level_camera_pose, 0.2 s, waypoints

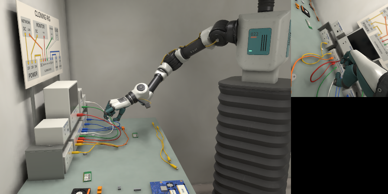R -181 358 1114, -52 85 3, -65 -37 -66, 18, tips 17 24 106, 17 70 107, 7 43 74, -10 41 66, -21 39 59. Base. Camera 470, 0 21 98, 100 0 0
R455589528448585503435463434018t500500500i500500500m500500500r500500500l500500500 B500500500

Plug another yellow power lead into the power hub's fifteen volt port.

R458592526445583507462482409018t499499501i500499500r500500499l501500500
